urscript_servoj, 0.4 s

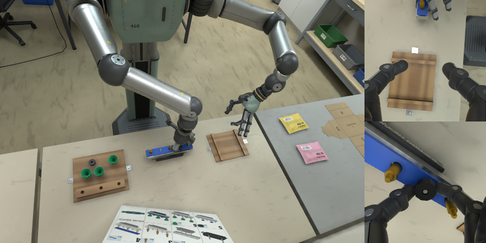R joints 85 -8 -108 62 -72 4 31, 538 82 85, 0 0 -100, -64 77 0, 24, tips 0 -22 145, 23 89 140, 0 20 147, -23 91 139. L joints 74 70 -73 99 -75 22 121, 512 313 233, 6 -53 -85, -100 -2 -5, 46, tips 0 32 145, 23 -103 129, 0 -31 147, -23 -102 129. Torso joints 859. Base. Camera 910 -149 972, -47 27 -84, 27 95 15
servoj([1.4787, -0.1368, -1.8919, 1.0742, -1.2534, 0.0654, 0.5386]) # right
rq_move(207) # right
set_thumb([0.000, -0.022, 0.145]) # right
set_index([0.023, 0.089, 0.140]) # right
set_middle([0.000, 0.020, 0.147]) # right
set_ring([-0.023, 0.091, 0.139]) # right
servoj([1.2984, 1.2249, -1.2694, 1.7195, -1.3030, 0.3775, 2.1103]) # left
rq_move(163) # left
set_thumb([0.000, 0.032, 0.145]) # left
set_index([0.023, -0.103, 0.129]) # left
set_middle([0.000, -0.031, 0.147]) # left
set_ring([-0.023, -0.102, 0.129]) # left
set_torso([0.859])
set_base([0.000, 0.000, 0.0000])

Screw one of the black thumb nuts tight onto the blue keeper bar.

servoj([1.5589, -0.1643, -2.0366, 1.1165, -1.1449, 0.1872, 0.0852]) # right
rq_move(202) # right
set_thumb([0.000, -0.024, 0.145]) # right
set_index([0.023, 0.092, 0.138]) # right
servoj([1.2995, 1.2253, -1.2686, 1.7206, -1.3040, 0.3780, 2.1113]) # left
rq_move(162) # left
set_thumb([0.000, 0.033, 0.145]) # left
set_index([0.023, -0.102, 0.129]) # left
set_middle([0.000, -0.032, 0.147]) # left
set_base([0.000, 0.000, -0.0004])
